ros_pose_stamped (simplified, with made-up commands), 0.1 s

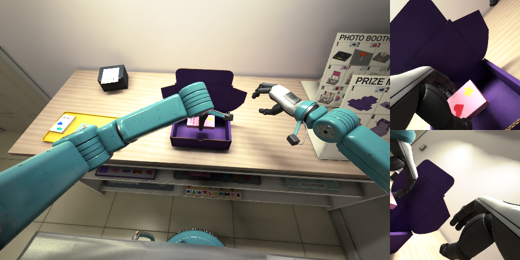R 574 -186 160, 50 36 -79, 64 46 62, 40, tips 15 19 125, 21 74 126, 4 74 125. L 533 11 100, 0 0 -100, -100 -1 0, 51, tips 14 -11 124, 21 -76 126, 4 -77 125. Base. Head 5 54. Camera 152 6 564, 58 5 -81, 8 -100 0
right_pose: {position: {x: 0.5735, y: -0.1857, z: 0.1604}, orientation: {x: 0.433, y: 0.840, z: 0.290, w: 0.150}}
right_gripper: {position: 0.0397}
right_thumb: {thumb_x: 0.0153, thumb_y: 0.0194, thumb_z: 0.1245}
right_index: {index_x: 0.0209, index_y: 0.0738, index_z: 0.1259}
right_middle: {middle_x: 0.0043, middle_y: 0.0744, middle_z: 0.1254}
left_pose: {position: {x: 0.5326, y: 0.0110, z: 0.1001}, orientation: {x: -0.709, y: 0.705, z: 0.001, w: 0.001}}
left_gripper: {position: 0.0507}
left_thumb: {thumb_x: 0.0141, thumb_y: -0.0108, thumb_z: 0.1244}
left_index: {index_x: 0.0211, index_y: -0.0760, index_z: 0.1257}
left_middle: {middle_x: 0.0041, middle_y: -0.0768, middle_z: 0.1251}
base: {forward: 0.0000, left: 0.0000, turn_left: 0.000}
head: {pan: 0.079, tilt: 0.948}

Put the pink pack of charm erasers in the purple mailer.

right_pose: {position: {x: 0.5736, y: -0.1858, z: 0.1604}, orientation: {x: 0.433, y: 0.840, z: 0.290, w: 0.150}}
right_thumb: {thumb_x: 0.0154, thumb_y: 0.0192, thumb_z: 0.1245}
right_index: {index_x: 0.0209, index_y: 0.0733, index_z: 0.1259}
right_middle: {middle_x: 0.0043, middle_y: 0.0745, middle_z: 0.1253}
left_pose: {position: {x: 0.5325, y: 0.0114, z: 0.0917}, orientation: {x: -0.709, y: 0.705, z: 0.000, w: 0.000}}
left_gripper: {position: 0.0360}
left_thumb: {thumb_x: 0.0153, thumb_y: -0.0253, thumb_z: 0.1233}
left_index: {index_x: 0.0213, index_y: -0.0652, index_z: 0.1235}
left_middle: {middle_x: 0.0041, middle_y: -0.0733, middle_z: 0.1248}
head: {pan: 0.078, tilt: 0.949}
